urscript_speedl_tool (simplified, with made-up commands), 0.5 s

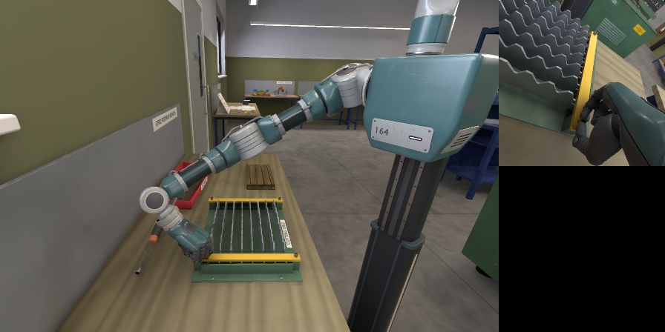R -142 512 524, -1 100 0, 99 1 -16, 0, tips 18 37 106, 19 57 108, 7 43 69, -10 40 61, -21 39 55. Base. Camera 553, 1 38 93, 100 -2 0

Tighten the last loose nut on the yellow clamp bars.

speedl(in_tool([0.002, -0.001, 0.001, 0.01, 0.00, 0.52]), a=5)
rq_move(253)
set_thumb([0.000, 0.000, 0.000])
set_index([0.000, 0.000, 0.000])
set_middle([0.000, 0.000, -0.009])
set_ring([0.000, 0.000, -0.005])
set_little([-0.002, 0.002, -0.006])
set_base([0.000, 0.000, 0.000])
